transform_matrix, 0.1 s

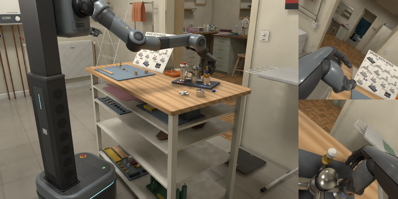R 563 -644 929, -1 0 -100, 96 -29 -1, 51, tips 17 13 123, 27 80 125, 6 80 124, -13 40 66. L 587 358 1109, 19 -91 -38, -98 -21 0, 19, tips 17 -22 124, 26 -71 125, 6 -44 75, -13 -40 67. Base. Camera -808 -1314 1288, 73 60 -34, 63 -78 -1
right matrix: 0.290 0.957 -0.014 0.563 0.957 -0.290 0.001 -0.644 -0.003 -0.014 -1.000 0.929; gripper: 0.051; thumb: 0.017 0.013 0.123; index: 0.027 0.080 0.125; middle: 0.006 0.080 0.124; ring: -0.013 0.040 0.066
left matrix: 0.077 -0.979 0.191 0.587 -0.370 -0.206 -0.906 0.358 0.926 -0.001 -0.377 1.109; gripper: 0.019; thumb: 0.017 -0.022 0.124; index: 0.026 -0.071 0.125; middle: 0.006 -0.044 0.075; ring: -0.013 -0.040 0.067
base: 0.000 0.000 0.000

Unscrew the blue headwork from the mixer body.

right matrix: 0.307 0.952 -0.014 0.565 0.952 -0.307 -0.001 -0.653 -0.005 -0.013 -1.000 0.928; index: 0.027 0.081 0.124
left matrix: 0.077 -0.979 0.191 0.587 -0.370 -0.206 -0.906 0.358 0.926 -0.001 -0.378 1.109; thumb: 0.017 -0.021 0.123; index: 0.026 -0.072 0.125; ring: -0.013 -0.040 0.066
